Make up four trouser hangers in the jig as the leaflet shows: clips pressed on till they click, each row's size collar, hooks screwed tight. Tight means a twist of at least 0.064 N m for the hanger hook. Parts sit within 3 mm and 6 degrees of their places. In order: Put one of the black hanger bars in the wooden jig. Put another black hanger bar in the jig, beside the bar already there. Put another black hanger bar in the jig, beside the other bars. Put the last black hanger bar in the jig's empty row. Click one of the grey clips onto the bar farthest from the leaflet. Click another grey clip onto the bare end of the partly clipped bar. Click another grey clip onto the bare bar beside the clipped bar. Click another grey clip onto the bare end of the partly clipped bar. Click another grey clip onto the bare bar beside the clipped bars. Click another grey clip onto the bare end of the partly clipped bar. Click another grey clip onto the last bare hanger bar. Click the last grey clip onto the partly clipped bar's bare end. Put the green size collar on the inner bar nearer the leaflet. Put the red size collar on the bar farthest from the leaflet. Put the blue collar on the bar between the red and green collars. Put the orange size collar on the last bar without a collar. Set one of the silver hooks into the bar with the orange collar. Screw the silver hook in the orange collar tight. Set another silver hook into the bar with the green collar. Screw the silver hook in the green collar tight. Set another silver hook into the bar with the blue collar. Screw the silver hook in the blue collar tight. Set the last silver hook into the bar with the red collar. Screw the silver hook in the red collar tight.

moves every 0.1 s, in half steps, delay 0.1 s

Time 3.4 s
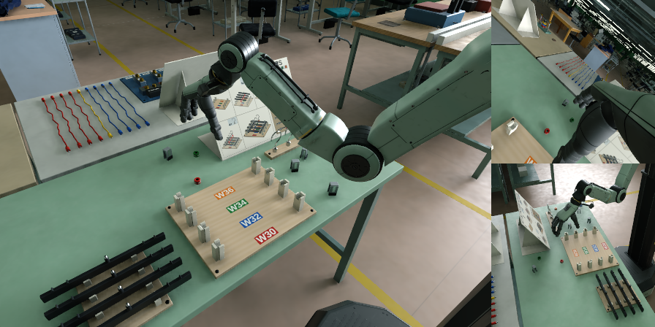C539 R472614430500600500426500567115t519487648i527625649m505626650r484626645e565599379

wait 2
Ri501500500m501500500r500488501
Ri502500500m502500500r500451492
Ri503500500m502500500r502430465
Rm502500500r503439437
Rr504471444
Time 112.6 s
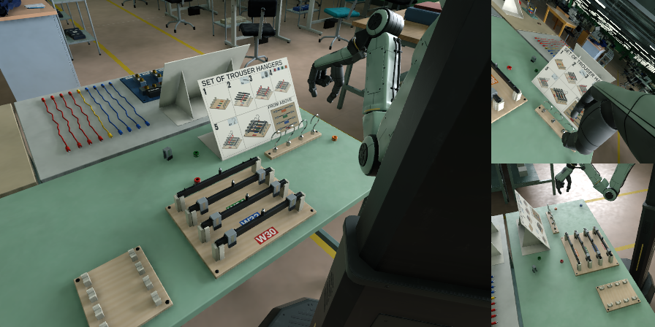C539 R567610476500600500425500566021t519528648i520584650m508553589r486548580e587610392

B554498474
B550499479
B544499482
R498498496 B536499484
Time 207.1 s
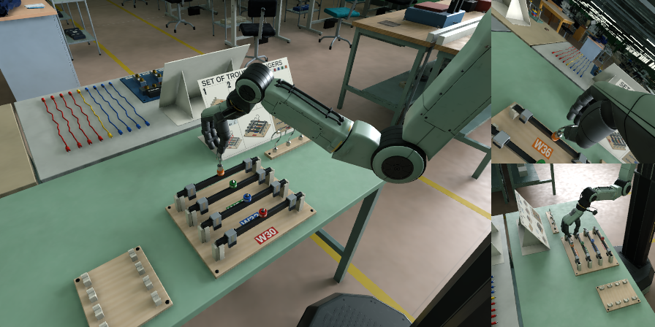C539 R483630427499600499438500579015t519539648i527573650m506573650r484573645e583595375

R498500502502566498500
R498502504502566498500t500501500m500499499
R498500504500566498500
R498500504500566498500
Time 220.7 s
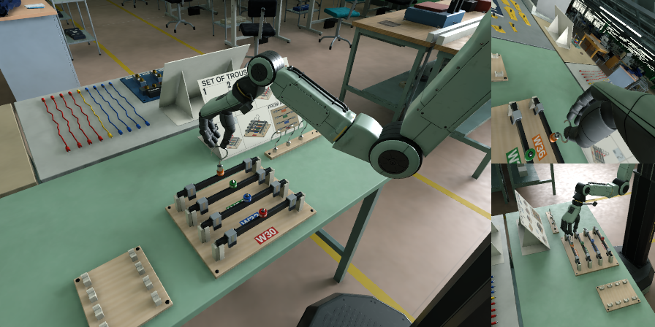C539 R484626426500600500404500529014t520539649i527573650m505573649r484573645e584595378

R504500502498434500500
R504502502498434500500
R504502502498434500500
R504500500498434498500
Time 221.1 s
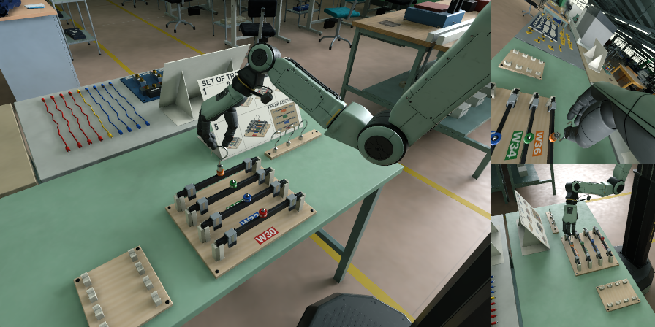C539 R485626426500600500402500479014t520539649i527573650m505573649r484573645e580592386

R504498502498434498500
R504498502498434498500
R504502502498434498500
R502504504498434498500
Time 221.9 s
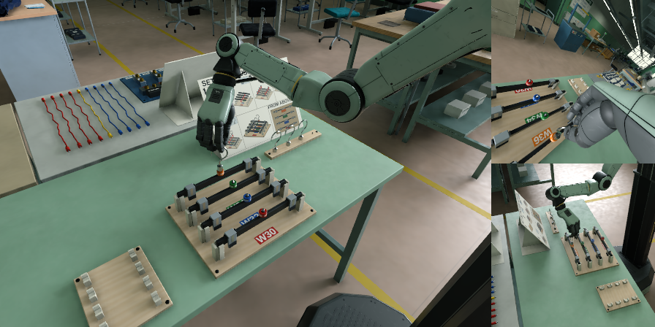C539 R486628427500600500466500406014t520539649i527573650m505573649r484573645e560577404

R502500500500496498500
hold
R500500500
R498504498500518500500
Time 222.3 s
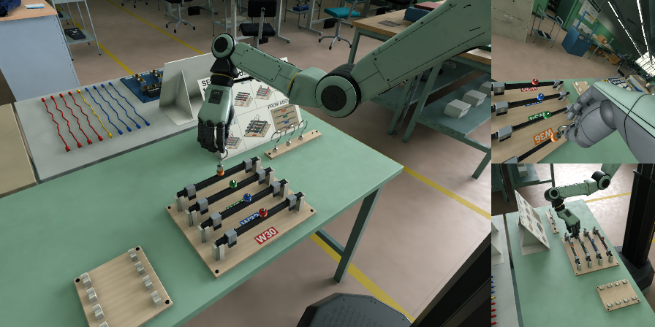C539 R487629428501600500471500404014t520539649i527573650m505573649r484573645e557574405

R498508498500546500500
R500508496500562500500
R500504496500566500500
R500502496500566500500
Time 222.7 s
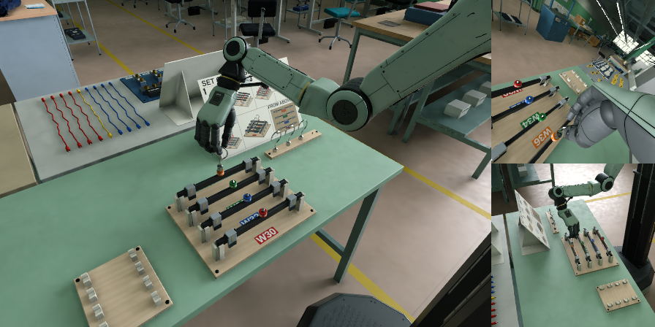C539 R486630427501600500439500420015t519539649i527573650m505573649r484573645e564581401

R498502498500568502500
R496502498500568502500
R496500498500566500500t500501500m501499501
R496500498502566500500
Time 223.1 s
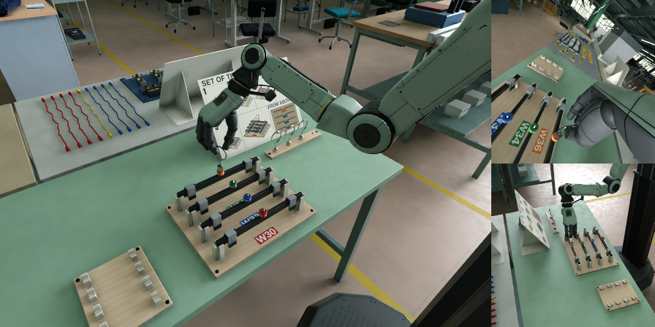C539 R485630426501600499406500467015t519539649i527573650m505574650r484573645e577591389

R496502498502566500500
R496502498502566500500m500498500
R496500500502566500500
R496500500500566500500m499499499
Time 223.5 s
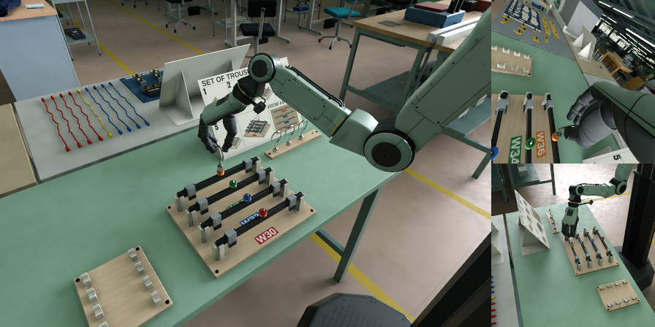C539 R485630426501600499401501511015t519539649i527573650m506573651r484573645e583594382

R496502500500564500500
R496502502502564500500
R496500502502564500500
R498500502502564500500
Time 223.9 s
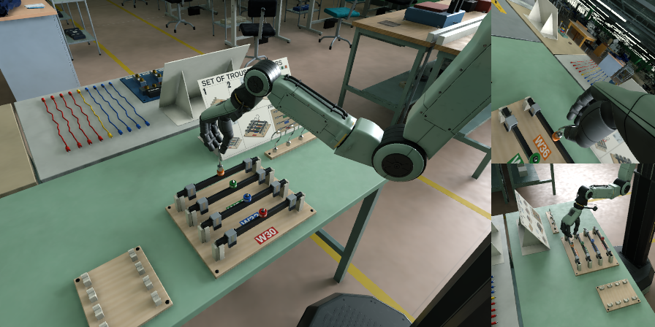C539 R484630427500600498418501558014t519539649i527573650m505573650r484573645e585596377

R498500502502564498500
R498502504502566498500
R496500504502566498500
R496500504500566498500
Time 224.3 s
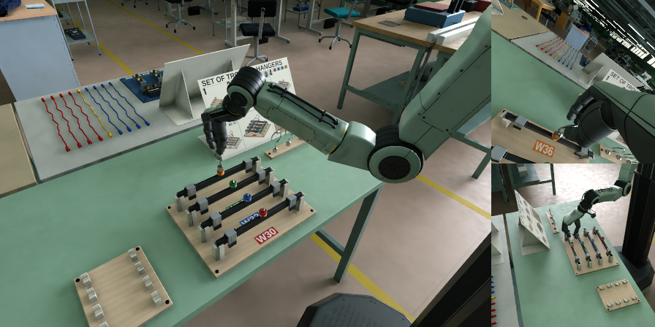C539 R483630427499600499456500590014t519539649i527573650m505573650r484573645e581595374

R498500504500568498500t501501500m501499499
R500500504500568498500
R500500502500566498500
R500500502500566498500
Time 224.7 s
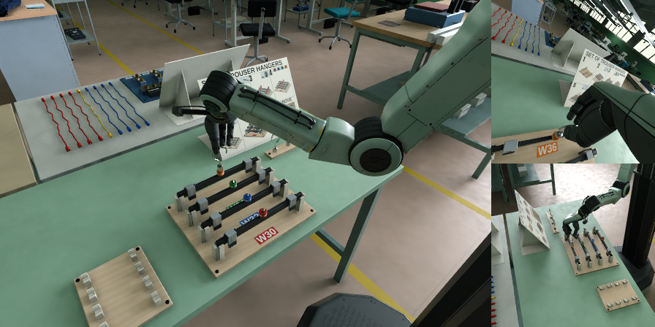C539 R483630428498600499506501600014t520540649i527573650m506573649r484573645e569590375

R500500502500566498500t500501500
R500498502500540496500
R500494500500488496500
R500490496500448498500m499499500
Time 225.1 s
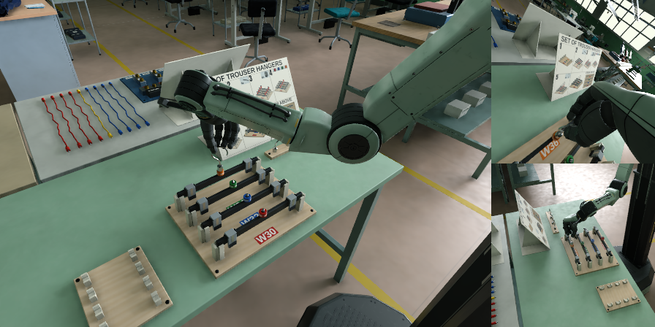C539 R483630429499600500539500592014t520540649i527573650m506573649r484573645e558584377

R502484494500434500500t500499500m499500501
R502482496500432500500
R502486496500434500500
R500494496500434500500
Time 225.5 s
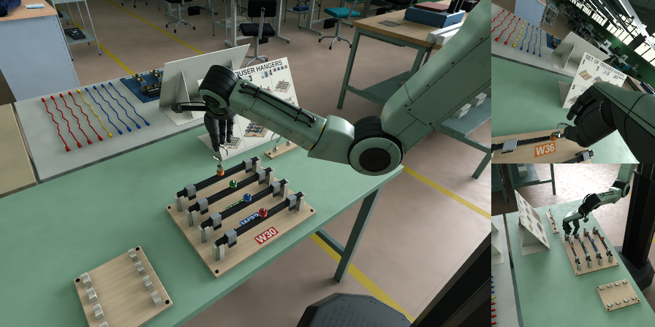C539 R483627428500600500491500600014t520540649i527573650m505572650r484573645e569590375

R500498498500434502500
R502500498498434502500
R504500496498434500500
R504500496500434502500
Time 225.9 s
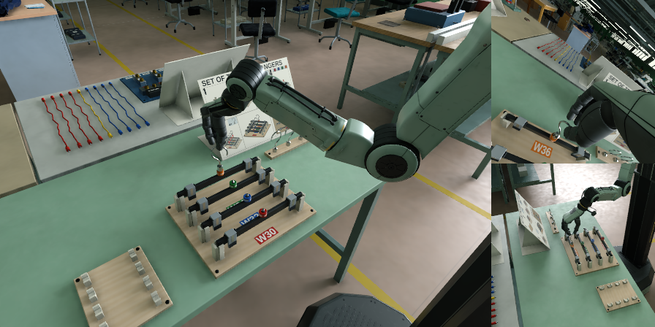C539 R483626427500600500443501582014t520539649i527573650m505572650r484573645e579594375

R504502498500434502500
R502500500498434500500
R504500498498434500500
R504500498498434502500
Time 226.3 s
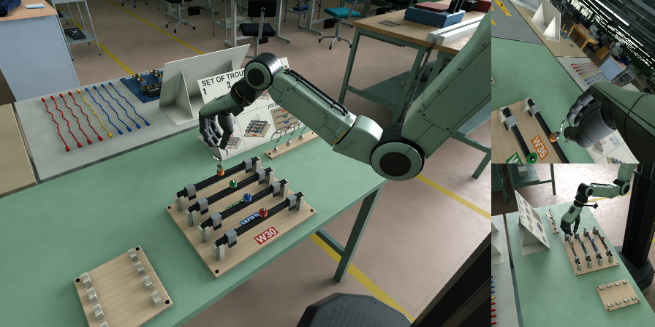C539 R484626426500600500410500544014t520539649i527573650m505572650r484573645e584595377

R504502500498434500500
R504500502498434500500
R504500500498434500500
R504500500498434500500
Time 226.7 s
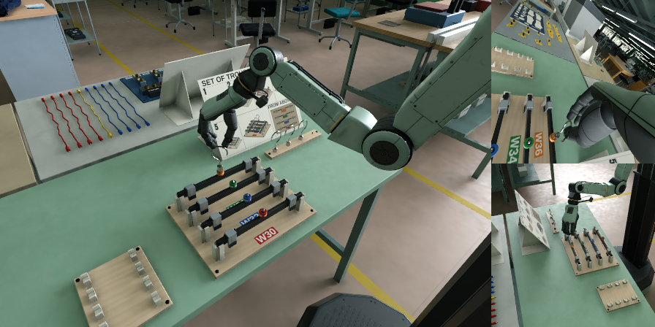C539 R485626426500600500401500488014t520539649i527573650m505572650r484573645e580593385

R504500502498432498500
R504500502498432498500
R502500502498434498500
R504500504498434498500
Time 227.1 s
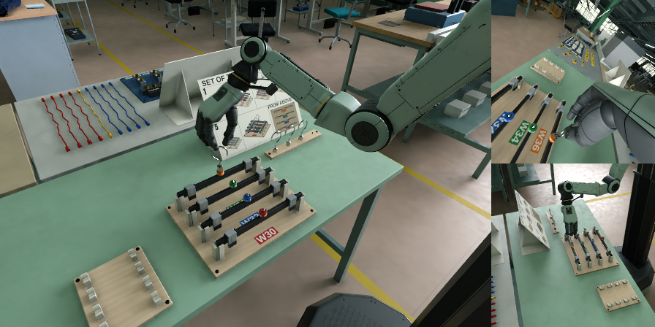C539 R486626426500600500416500445014t520539649i527573650m505572650r484573645e574588393

R504502504498434498500
R502506502498434500500
R502512502498434500500
R502512504500448498500
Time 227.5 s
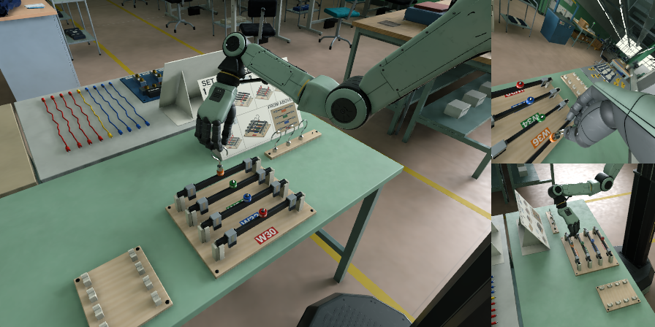C539 R486627427500600500454500411014t520539649i527573650m505572650r484573645e563580402

R500506502500474498500
hold
hold
hold
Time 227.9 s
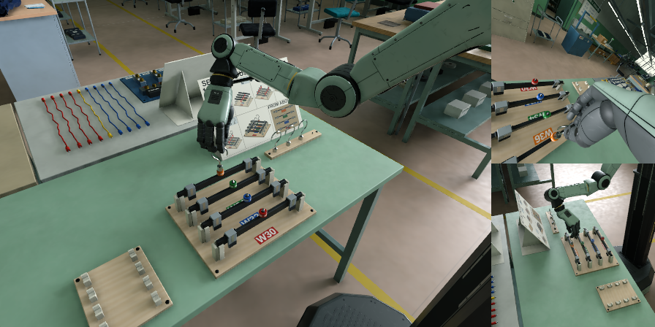C539 R486629428501600500471500404014t520539649i527573650m505572650r484573645e557574405

R500506498500530500500
R498512496500558500500
R500508496500568500500
R500502496500570500500
